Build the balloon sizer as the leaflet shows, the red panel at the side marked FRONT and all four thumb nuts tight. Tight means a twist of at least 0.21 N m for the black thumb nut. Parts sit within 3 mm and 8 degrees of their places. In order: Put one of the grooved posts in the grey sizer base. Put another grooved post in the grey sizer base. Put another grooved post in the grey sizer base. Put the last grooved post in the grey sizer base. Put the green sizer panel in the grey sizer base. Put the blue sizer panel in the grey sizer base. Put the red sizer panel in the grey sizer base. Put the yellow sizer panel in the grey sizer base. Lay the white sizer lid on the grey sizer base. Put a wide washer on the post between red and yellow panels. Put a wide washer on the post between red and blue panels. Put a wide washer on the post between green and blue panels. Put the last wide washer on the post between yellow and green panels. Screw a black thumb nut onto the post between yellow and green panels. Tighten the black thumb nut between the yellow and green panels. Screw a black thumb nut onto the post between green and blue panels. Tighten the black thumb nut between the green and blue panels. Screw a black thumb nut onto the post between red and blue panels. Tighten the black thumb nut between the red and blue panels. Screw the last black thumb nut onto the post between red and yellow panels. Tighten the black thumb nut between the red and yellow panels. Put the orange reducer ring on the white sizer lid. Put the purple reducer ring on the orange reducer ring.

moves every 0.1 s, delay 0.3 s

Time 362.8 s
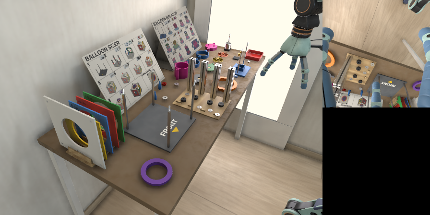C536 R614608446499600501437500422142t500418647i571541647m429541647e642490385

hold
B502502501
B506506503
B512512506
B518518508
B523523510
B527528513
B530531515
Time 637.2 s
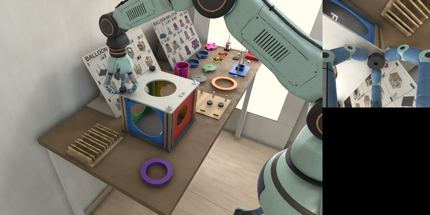C536 R462621437499600500406500535031t500476633i521512633m480512633e531527395

R500500500500444500500
R500500500500444500500
R500500500500444500500
R500500500500443500500
R500500500500444500500
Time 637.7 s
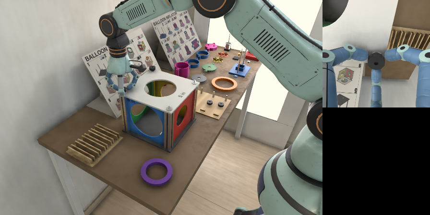C536 R462621437499600500425500434031t500476633i521512633m480512633e531527395

R500500500500444500500
R500500500500444500500
R500500500500444500500
R500500500500448500500
R500500500500467500500
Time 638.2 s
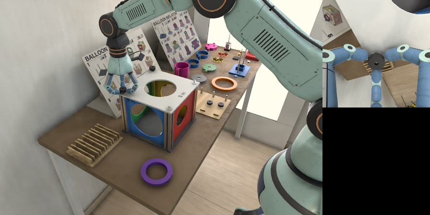C536 R462621437500600500534500406031t500476633i521512633m480512633e531527395

R500500500500488500500
hold
hold
R500500500500502500500t500505500i496497500m504497500
R500500500500504500500
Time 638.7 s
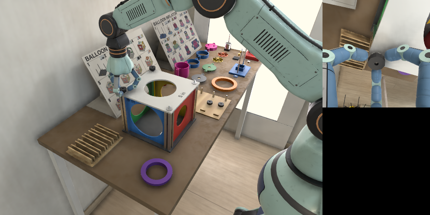C536 R462621437500600500576501435031t500476633i521512633m480512633e531527395

R500501500500510500500t500505500i496497500m504497500
R500501500500517500500t500499500i498499500
R500500500500528500500t500502498i496498497m504498497
R500500500500538500500t500505496i492496494m508496494
R500500500500546500500m508495494
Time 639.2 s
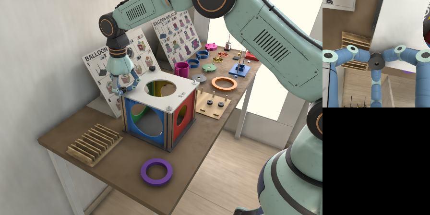C536 R461621437500600500565501424024t500480633i518509633m483510633e531527395

R500500500500552500500t500506497i491497495
R500499500500554500500t500506497i490497495m508494495
R500499500500554500500i489497494m509493494
R500499500500555500500
R500499500500555500500t500506496
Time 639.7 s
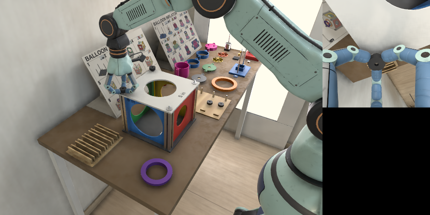C536 R462621437500600500493500400021t500481632i517508631m484510632e531527395

R499499500500554500500
R499499500500554500500
R500499500500555500500
R500499500500555500500
R499499500500555500500
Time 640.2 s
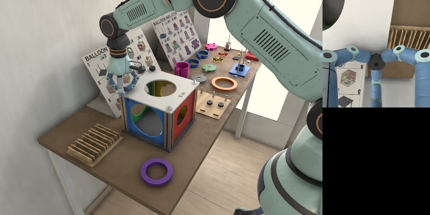C536 R462621437499600500406499466021t500481632i517508631m484509632e531527395

R500499500500554500500
R500499500500555500500
R500499500500552500500
R500499500500542500500
R500499500500533500500t500505497i491499496m507494495
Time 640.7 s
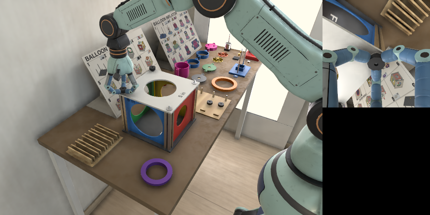C536 R462621437499600500417499556021t500481632i517508631m484509632e531527395

R500499500500529500500t500504498i493500497m505494496
R500499500500528500500i492501497
R500499500500528500500i491500496m506493495
R500499500500528500500t500505497i490500495m508492494
R500499500500528500500t500506496i489499494m509491493
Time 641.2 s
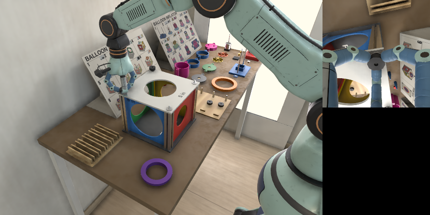C536 R462621437499600500474500597021t500481632i517507632m484510632e531527395

R501499500500526500500
R501499500500520500500t500506497i489500495
R500499500500513500500m508490493
R500499500500510500500i488501495
R501499500500509500500
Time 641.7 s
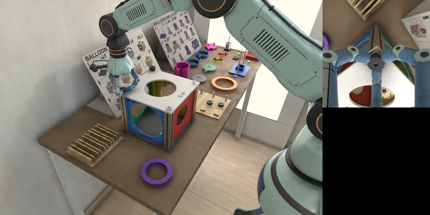C536 R461621437499600500527500596021t500482631i517507631m484510632e531527395

R501499500500510500500
R500499500500510500500
R500499500500510500500
R501499500500510500500i488502494m507489493
R501499500500509500500
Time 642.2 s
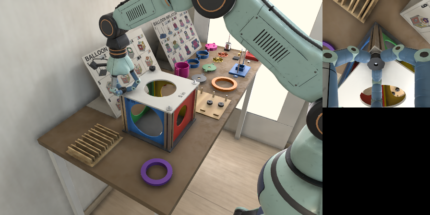C536 R461621437499600500542500591021t500482632i517506632m484511632e531527395

R501499500500510500500
R500499500500510500500i487503495m507488493
R500499499500510500500
R500500500500500500500
hold
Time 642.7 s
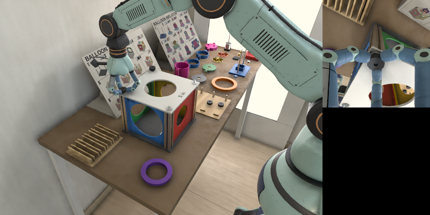C536 R461621437499600500557501582021t500481632i517507632m484511632e531527396

Ri493496495m506488493
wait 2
R499500499500501500500
R499500499500504500500t500508495i492494494m508487491
R499500499500508500500i492493494m509487491
R499500499500510500500t500509495
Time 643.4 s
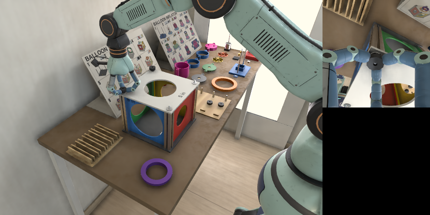C536 R462621438499600500558501581020t500481632i513512631m484510632e531528396

R499499499500510500500
R499499499501510500500
R499500499501509500500t500509495m507486491
R498500499500507500500
R500500500500498500500
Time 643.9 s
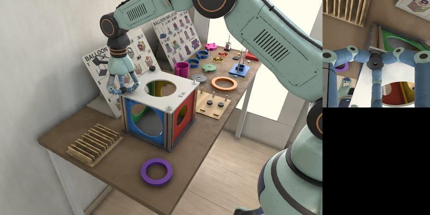C536 R462621437499600499568501573020t500480632i514510631m486510631e531527396

hold
hold
Ri492494494m506486492
hold
Rt500506496i494496496m506493495
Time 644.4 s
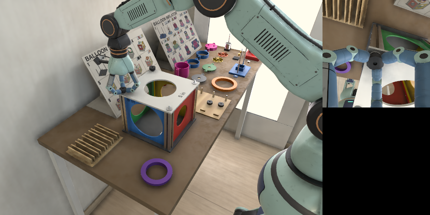C536 R462621437499600500571501570020t500480632i514510631m486510631e532527396

R499499499t500502499i498499499m501498499
R499497500t500499500i501501500m499501500
R500494500t500497500i502502500m496501500
R504488502t500495500i505503500m494502500
R513482508500499500500t500495500i506503500m494502500
R523481515500496500500t500498500
R534487522500493499500i503500500m498500500
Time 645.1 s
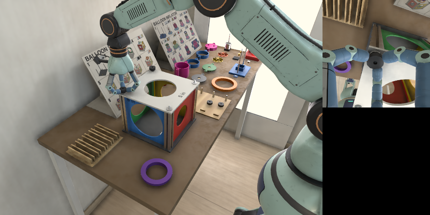C536 R462619437499600500571501570026t500477632i516511632m483511632e532526395

R541494527500491499500
R544498528500490500500i500500501
R546501529500490500500i500500501m500500501
R546502529500490499500
R546503529500490499500
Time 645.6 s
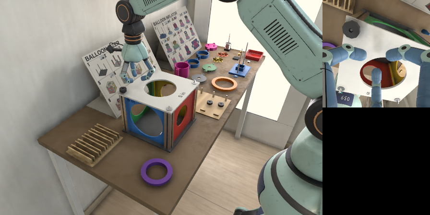C536 R479613448499600500563501578035t500474632i522513632m478513632e543517398

R545503529500490500500
R545503530500490500500
R545505529500490499500
R545507528500489499500
R545511526501489499500
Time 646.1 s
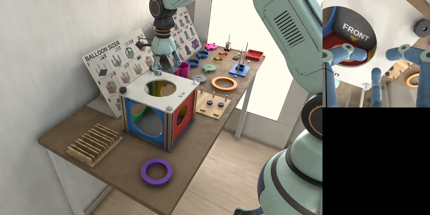C536 R502614463499600500548501588035t500474632i522513633m478513633e552513403

R543517523501490500500
R540526518500489500500
R537534513500489499500
R533539508501490499500
R531542505501490500500
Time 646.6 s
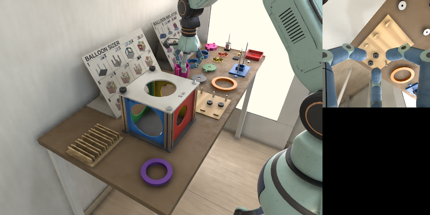C536 R526619478499600500530500596035t500474632i522513633m478513633e561514411

R531544503500490500500
R529543502500491500500
R527544500501492500500
R523539498501495499500
R516528498500498499500
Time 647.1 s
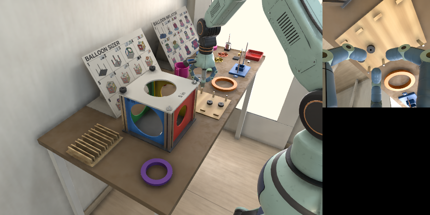C536 R547644483499600500508500600035t500474632i522513633m478513633e567523423

R509517498500499500500
R504507499
hold
R500500500
hold
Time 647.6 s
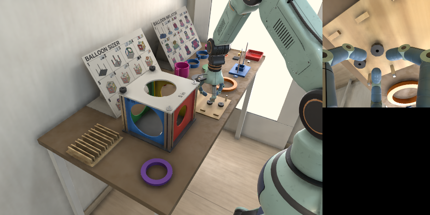C536 R556660482500600500501500600035t500474632i522513633m478513633e568530429

hold
R499502500
R499505500
R499509501
R499513502
R499515502
R499514501501499500500
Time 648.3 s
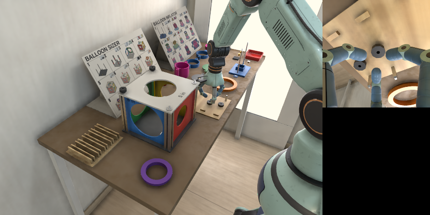C536 R556661482500600500501500600035t500474632i522513633m478513633e568532430

R499510501
R500507500
hold
R500501500
hold
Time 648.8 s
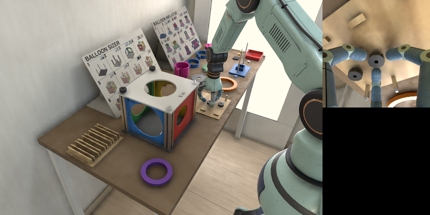C536 R555668483500600501500499600035t500474632i522513633m478513633e567536432

hold
Rt500505501i495497500m505497500
hold
Rt500504500
Rt500504500i495497500m505497500
Rm502499500
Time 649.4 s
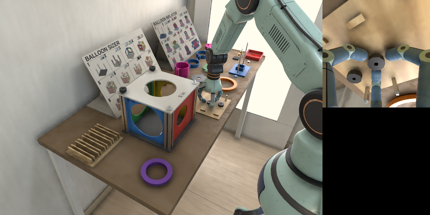C536 R555669483500600501500499600030t500477633i520512633m480512633e567536432

Rt500500499i498499498m503498498
R500500500t500502497i495497495m506496495
Rt500505496i491495493m509494493
Rm509495494
Rt500505497i492496496
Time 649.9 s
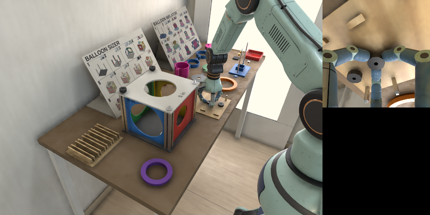C536 R555669483500600501500499600023t500479633i517509632m483509633e567536432

R500499500
hold
hold
hold
R500494500
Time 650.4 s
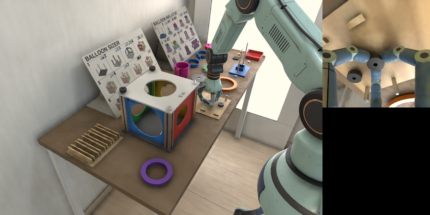C536 R555668483500600501500499600022t500480632i516509632m484509632e567536432

R500487499500498500500
R501476497500490500500
R501467495499481500500
R500463493499471500500
R499463491500462500500
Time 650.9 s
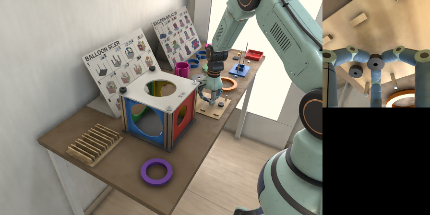C536 R555664483500600501497499600022t500480632i516509632m484509632e567534431

R496464488500458500500
R494464485499457500500
R492465483499457499500
R490466482500457499500
R487468480500457500500
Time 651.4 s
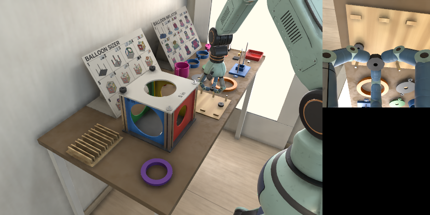C536 R554642476499600501431498572022t500480632i516508632m484509632e570517418

R485469479499457500500
R484473478499457499500
R482476476499456500500
R481478475499457500500
R480481474500458500500
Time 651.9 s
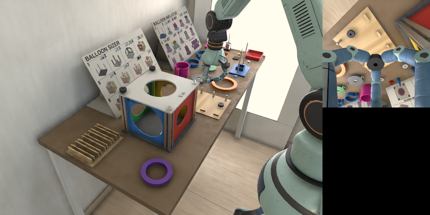C536 R547625465500600501400500498021t500480632i516508632m484509632e570505403

R479485473500457500500
R477488472499457500500
R476491471499458500500
R475495470500457500500
R475497470500457500500
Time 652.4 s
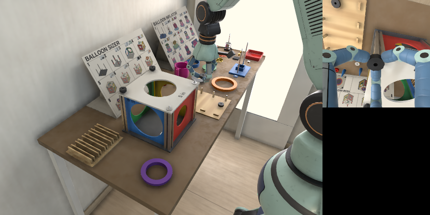C536 R535615450499600501434500425021t500480632i516508632m484509632e569498391

R475498469499457500500
R475498468499457500500
R475498469500458500500
R475499468500458500500
R475499468499461501500
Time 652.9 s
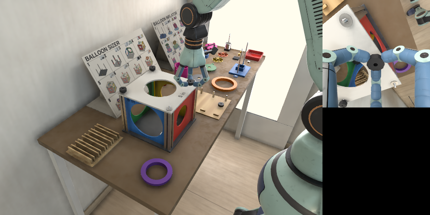C536 R523613435500600501503501400021t500480632i516508632m484509632e567496384

R475499469499470501500
R476499470499480500500
R481499476499488500500
R488499484500493501500
R495500493500496501500
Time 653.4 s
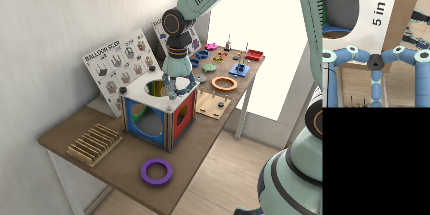C536 R507612415500600501568501427021t500480632i516508632m484509632e563495377

R499500498
hold
hold
R500501500
R500504501
R500505501i492498496
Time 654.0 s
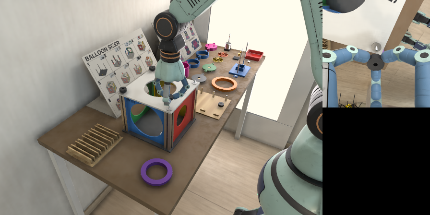C536 R504612411499600501573501432021t500480632i516508632m484509632e563495376

R500505501
R501506500
R501506500
R500505500
R500505500
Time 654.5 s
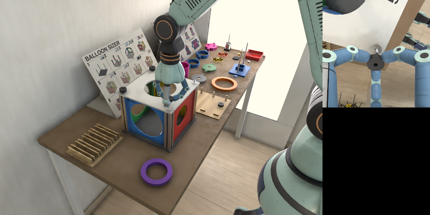C536 R504615411499600501573501432021t500480631i516509632m484509632e561496377

R500506500
R500506500
R500505500
R500505500
R500505500
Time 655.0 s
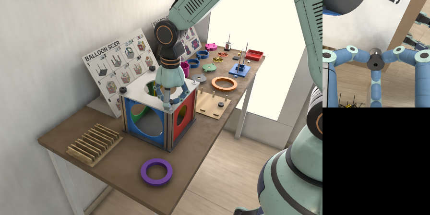C536 R504618411499600501573501432021t500480631i516509632m484509632e560497377

R500506500
hold
R500502500
hold
hold
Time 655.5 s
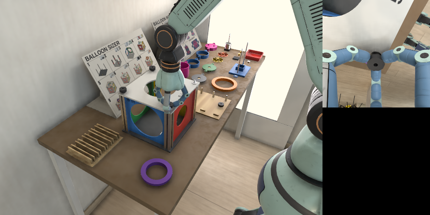C536 R504621411499600501573501432022t500480631i516509632m484509632e558498378

R499500500500513500500
R499500500500527500500
R499501500500541500500
R499501499500552500500
R499500499500557500500
R499500500500559500500
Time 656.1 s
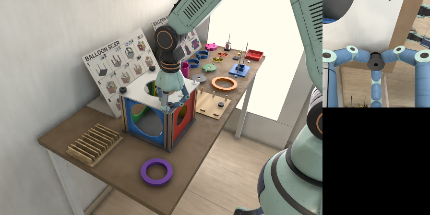C536 R504621411499600501551501414021t500480631i516509632m484509632e558498379

R499501500500560500500
R498501500500559500500
R498500500500558500500
R498500500500558500500
R498501500500558501500
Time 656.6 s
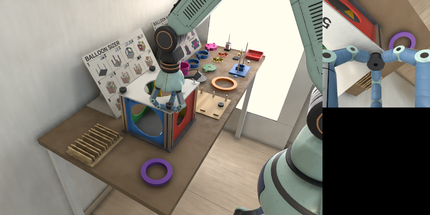C536 R504621411499600501448500415021t500480631i516509632m484509632e558498379

R498501501500558501500
R499500501500558500500
R499500501500558500500
R499501501500559500500
R499500501500559501500
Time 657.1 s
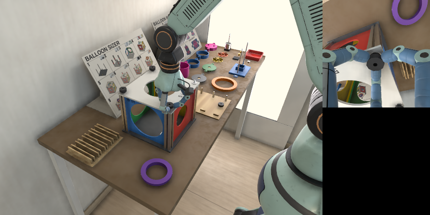C536 R504621411499600501400499509021t500480631i516508632m484509632e558498379

R499500501500558501500
R499501501500557500500
R499501501500558500500
R499500501500558501500
R500500501500558501500t500504498m508494495
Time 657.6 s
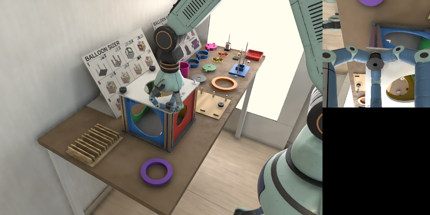C536 R504621411499600501454499589021t500480631i516508632m484509632e558498379

R500501501500558500500
R500501500500559500500
R500500500500558500500
R500500500500558500500
R500501500500558500500
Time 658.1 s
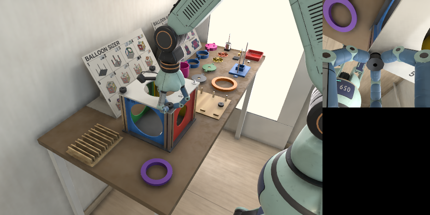C536 R504621412499600501568500573021t500480631i515508631m483508632e558498379

R499501500500553500500
R499501500500545500500
R499500500500528500500
hold
hold
